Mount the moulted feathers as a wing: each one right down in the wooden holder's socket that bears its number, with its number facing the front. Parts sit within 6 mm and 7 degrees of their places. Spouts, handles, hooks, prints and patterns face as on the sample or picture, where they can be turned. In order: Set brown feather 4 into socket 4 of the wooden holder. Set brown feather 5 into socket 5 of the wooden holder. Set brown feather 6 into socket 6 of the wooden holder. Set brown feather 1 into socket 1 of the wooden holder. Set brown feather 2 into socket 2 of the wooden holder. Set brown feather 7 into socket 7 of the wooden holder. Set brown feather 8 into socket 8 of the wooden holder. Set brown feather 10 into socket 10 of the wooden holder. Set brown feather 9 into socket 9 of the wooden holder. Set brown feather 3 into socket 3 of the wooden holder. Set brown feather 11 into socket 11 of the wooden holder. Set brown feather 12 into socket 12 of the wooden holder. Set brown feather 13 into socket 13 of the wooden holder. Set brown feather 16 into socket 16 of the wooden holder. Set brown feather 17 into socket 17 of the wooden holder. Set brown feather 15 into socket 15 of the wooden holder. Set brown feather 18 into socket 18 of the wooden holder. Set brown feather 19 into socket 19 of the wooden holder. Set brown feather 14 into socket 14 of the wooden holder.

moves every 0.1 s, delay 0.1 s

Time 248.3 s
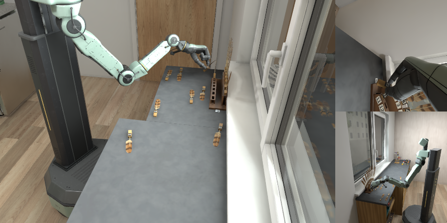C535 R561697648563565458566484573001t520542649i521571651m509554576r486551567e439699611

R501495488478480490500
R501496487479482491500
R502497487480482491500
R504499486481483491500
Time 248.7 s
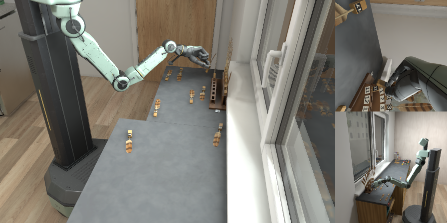C535 R563694643583541462540503592001t520542649i521571651m509554576r486551567e434703604

R506501486482483492500
R508504486483484492500
R510508486485486493500
R511510489491492496500
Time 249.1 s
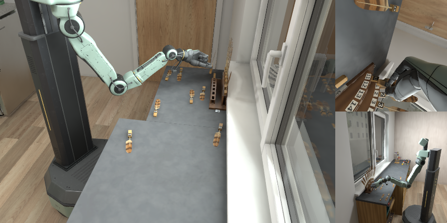C535 R566695637594522476519523595001t520542649i521571651m509554576r486551567e433705598

R510508493496497498500t501513496i502486495m500500499
R505505497t501508497i501491497
hold
hold
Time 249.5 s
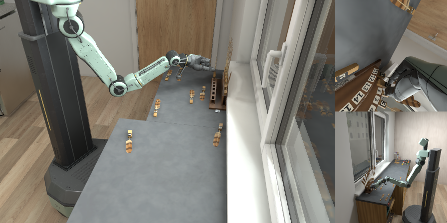C535 R569697636596519478517526595002t519541649i521571650m509554575r486551567e434705597

hold
R500503498502498499500
R500505495504497499500
R500507494t502511497i502490497
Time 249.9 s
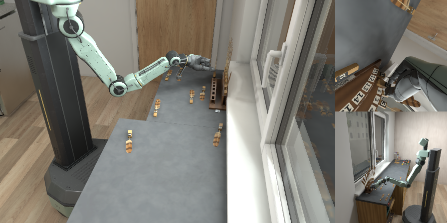C535 R569699635596519480515523596002t519541648i521571650m509554575r486551567e433705596

R500506496t502510498
R500505498
R499503499500500500500t501511497
Rt502513496i501488496
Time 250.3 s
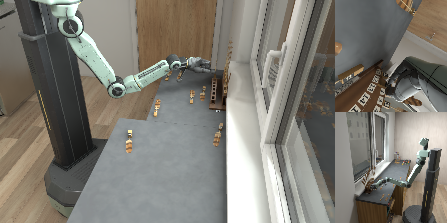C535 R569700634596519481515523596002t519541649i522571650m509554575r486551567e432706595

Rt503515495i502486495
Rt504517495i503483494
R500503500i503482494
R500505499
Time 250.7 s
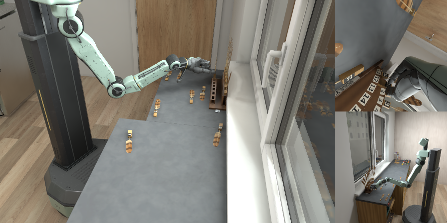C535 R569700634596519481515523596001t519542649i521571650m509554575r486551567e432706595

R500507498t504516495i503483494
R500509497499500501500
R500510496
R500511496498501502500t504515496i502484495
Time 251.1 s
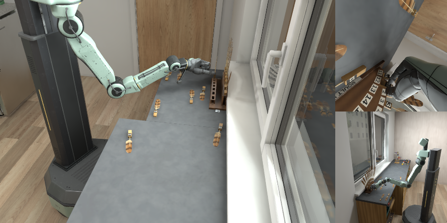C535 R569702633596519481515523596001t519542649i522572650m509554575r486551567e432706595

R500509497
R500505498
hold
Rt504514496
hold
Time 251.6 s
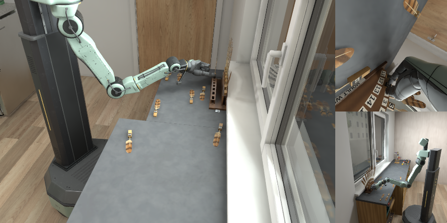C535 R569704632596520480515525596001t518543649i521572651m509554575r486551567e432706595

hold
R500505499t502507498i501492498
R499504499t501500500i500499500
R497503499t500499500i500501500
R495501499
R492499500t500499500i500500499
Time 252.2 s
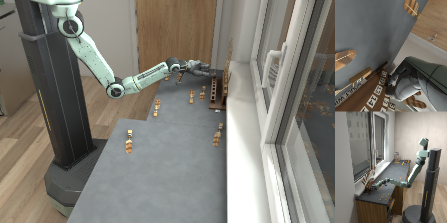C535 R567705632596520480515525596003t518542649i521575651m509554575r486551567e430707595

R488497500500500501500i500501500
R482496499502500504500t501498500i500501500m500500501r500500501
R478497496505501508500t501498500i500499500m500500502r500498506
R479501489509502515500m500499508r501499506
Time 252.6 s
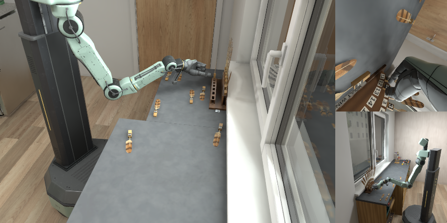C535 R560704631594527480514522596005t519540649i521575651m509554576r486551569e426708594

R482507483513503521500m500497508r501499507
R487511479515504524500m499499508r500499506
R492513478514504524500m499500506r500499505
R499513481512503520500m499502504r500499503
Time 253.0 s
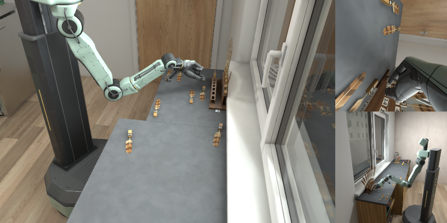C535 R553710622577563486514505599004t519539649i521573651m508552587r486549578e431707590

R504512486509502515500m500500503
R508509491506501509500m500500502r500500501
R508507496503501504500
R505503499
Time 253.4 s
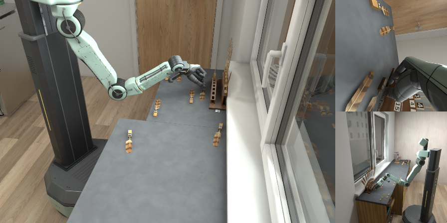C535 R556714619569572490515500599004t519539649i521573651m508552589r487549580e437704588

hold
hold
hold
R507504497499499500500
R513508496
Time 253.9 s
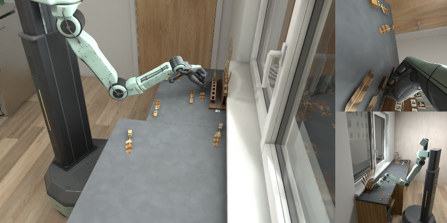C535 R556715619569572489515500599004t519539649i521573651m508552590r487549580e438704588

R511509497
R503509499
R496505500
R491501501
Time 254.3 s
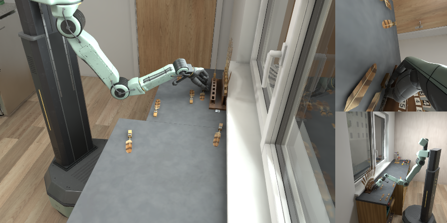C535 R560719618569572489515500599004t519539649i521573651m508552590r487549580e439703587

R489500502
R490498502
R495491501
R500485499
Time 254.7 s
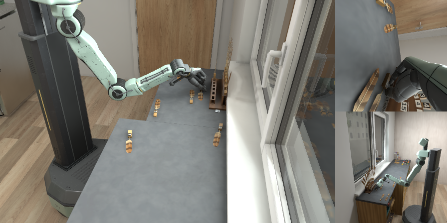C535 R555718619569572489515500599004t519539649i521573651m508552590r487549580e436705588

R502489499
hold
hold
hold
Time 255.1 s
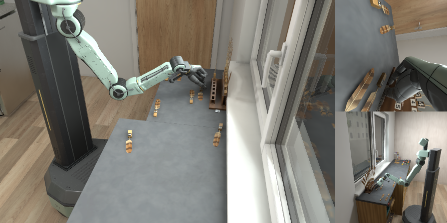C535 R556714618569572489515500599004t519539649i521573651m508552590r487549580e437704588

R497496500501501501500t500499500i500501500
R495494499502504502500t501496500i500504500
R494494499506510504500t500493500i499507500
R495495500510516507500t500494500
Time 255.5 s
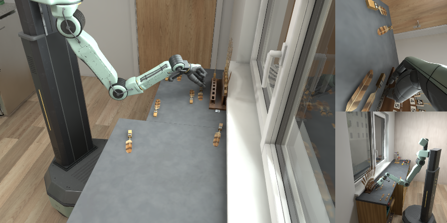C535 R554712618565575488522497597010t519536649i521577651m508552590r487549580e436704588

R495496500513522510500
R495496499515526511500
R495496499516528512500
R496496498516528512500
